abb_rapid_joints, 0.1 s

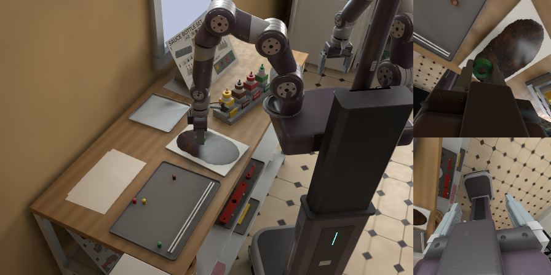R joints -18 8 21 123 0 29 18, 335 -100 262, 0 0 -100, 0 -100 0, 94. L joints 76 24 33 117 -2 7 9, 127 462 139, -1 0 -100, 99 -12 0, 37. Torso joints 883. Base. Camera -969 576 1165, 73 -9 -68, -12 -99 0
T_ROB_R: MoveAbsJ [-17.8,7.9,20.6,122.9,-0.2,28.6,18.0], vmax, fine, tool0;
T_ROB_R: g_MoveTo 94.0;
T_ROB_L: MoveAbsJ [76.1,24.0,33.1,116.6,-2.1,6.5,9.3], vmax, fine, tool0;
T_ROB_L: g_MoveTo 37.1;
Set_torso [883.0];
Set_base [0.0,0.0,0.0];

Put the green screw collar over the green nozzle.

T_ROB_R: MoveAbsJ [-17.8,8.0,20.5,122.9,-0.1,28.7,17.8], vmax, fine, tool0;
T_ROB_L: MoveAbsJ [63.9,22.7,31.0,119.7,2.2,6.7,25.1], vmax, fine, tool0;
T_ROB_L: g_MoveTo 0.8;
Set_base [0.1,0.1,0.0];
